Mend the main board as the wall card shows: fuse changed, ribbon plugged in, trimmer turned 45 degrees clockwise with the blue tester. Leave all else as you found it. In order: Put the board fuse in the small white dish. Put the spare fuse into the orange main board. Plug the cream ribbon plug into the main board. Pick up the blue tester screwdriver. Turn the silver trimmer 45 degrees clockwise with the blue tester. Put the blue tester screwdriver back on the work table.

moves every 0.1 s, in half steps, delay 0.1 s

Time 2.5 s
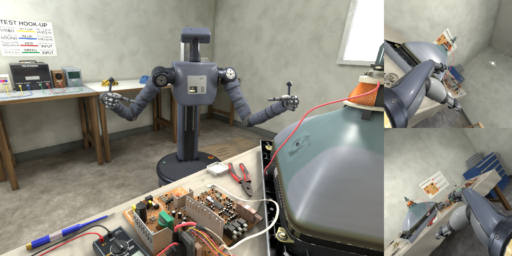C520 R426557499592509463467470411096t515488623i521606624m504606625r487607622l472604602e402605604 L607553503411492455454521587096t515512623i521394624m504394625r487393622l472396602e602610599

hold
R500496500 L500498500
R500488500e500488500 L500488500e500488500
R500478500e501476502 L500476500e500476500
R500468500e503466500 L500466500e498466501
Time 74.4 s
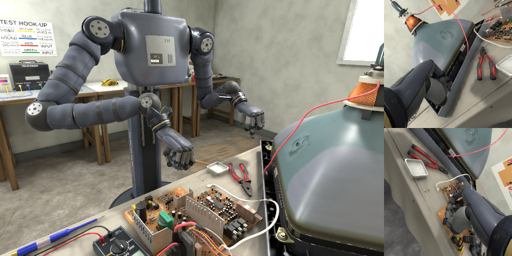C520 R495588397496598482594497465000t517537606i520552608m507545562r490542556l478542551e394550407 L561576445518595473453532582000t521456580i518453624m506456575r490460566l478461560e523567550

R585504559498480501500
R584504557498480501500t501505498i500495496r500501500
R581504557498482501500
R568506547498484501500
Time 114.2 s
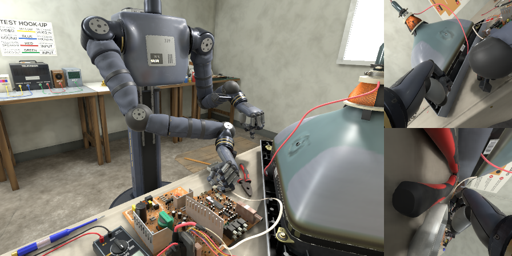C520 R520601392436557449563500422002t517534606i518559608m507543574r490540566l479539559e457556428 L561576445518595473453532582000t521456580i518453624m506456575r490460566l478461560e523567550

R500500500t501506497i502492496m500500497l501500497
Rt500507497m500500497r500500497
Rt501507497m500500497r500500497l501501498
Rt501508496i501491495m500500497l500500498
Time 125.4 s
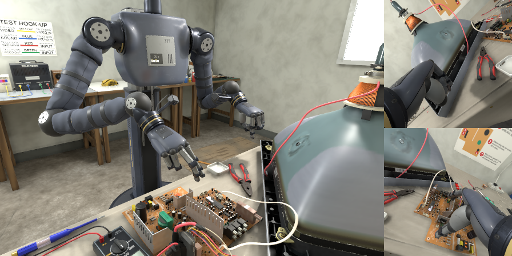C520 R498576379534594500557479421096t515489623i523605624m507605626r490540566l478539559e392558419 L561576445518595473453532582000t521456580i518453624m506456575r490460566l478461560e523567550

R494498499t500510501i500494501m500494499
R478494495500500503500t500517502i500487501m500488500
R458488490501500504500t500516501m500488500
R436480486504498505500t499513500m500488500
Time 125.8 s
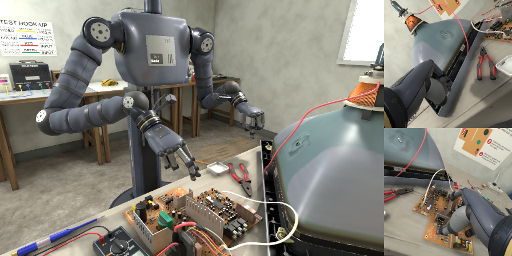C520 R495575378533595500557480421081t516500625i523595627m507598625r490540566l478539559e390557418 L561576445518595473453532582000t521456580i518453624m506456575r490460566l478461560e523567550

R417476481504498505500t499512500i500493499m500488500e419444484
R404474478504498505500t500514500i500490500m500488500e406428487
R401472478504498505500t500514500i500489500m500488500
R398472478505498506500t500510500i500489500m500488500
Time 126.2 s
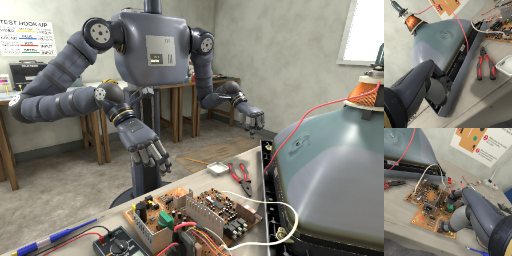C520 R476570374530596503559484421053t515516625i523585626m507583625r490540566l478539559e374546416 L561576445518595473453532582000t521456580i518453624m506456575r490460566l478461560e523567550

R400478474504498507500t500508500i500489500m500488500
R404496466502498506500t500502500i500488500m500493500
R409516453504498505500t500502500i500494500m500495500
R418536446504498505500t500499500i500499500m500499500
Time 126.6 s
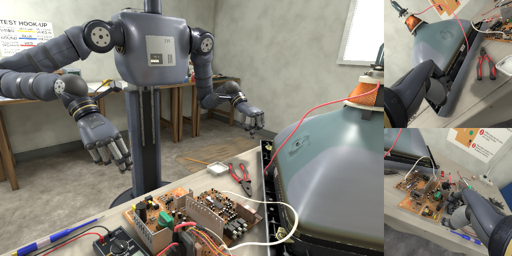C520 R455568368525597505561488421032t515524625i523571626m507571625r490540566l478539559e356524416 L561576445518595473453532582000t521456580i518453624m506456575r490460566l478461560e523567550

R426548439504500505500t501509498i500497499m500495499r500500499l501500499
R429554439504500505500t500501500i500498500m500499500r500500501l501500500
R430554441501498504500t501508498i500494499m500496499r500500499l501500499
R437550446501498504500t500497500i500499500m500500501r500500501l500500501
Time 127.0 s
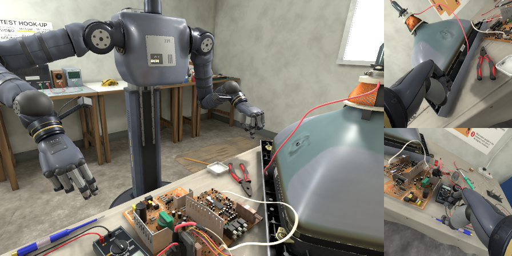C520 R439578355522597508562492422025t515528624i523568625m507568625r490540566l479539559e351512415 L561576445518595473453532582000t521456580i518453624m506456575r490460566l478461560e523567550

R446542454t500498500
R461532465t499496501
R474522478500500503500m500501500
hold
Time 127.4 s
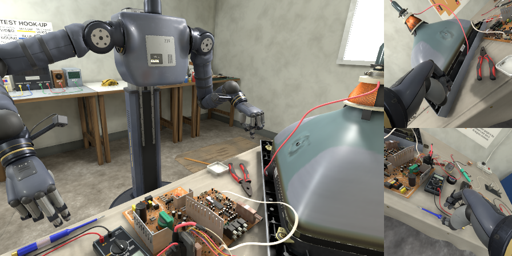C520 R429586346521597509562494422026t515526624i523567625m507568626r490540566l479539560e352514415 L561576445518595473453532582000t521456580i518453624m506456575r490460566l478461560e523567550

R496502498
R500500500
hold
R500504500
R501516502
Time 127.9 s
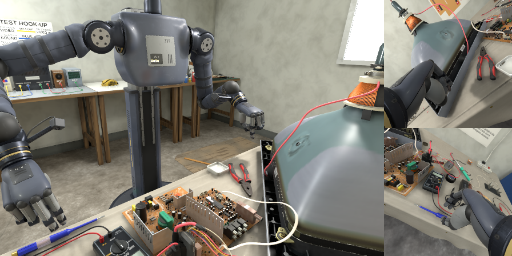C520 R428587345520598509562494422027t515526624i523567625m507568626r490540566l479539560e352515415 L561576445518595473453532582000t521456580i518453624m506456575r490460566l478461560e523567550

R501528502
R501534502501500502500
R501534502
R501528502
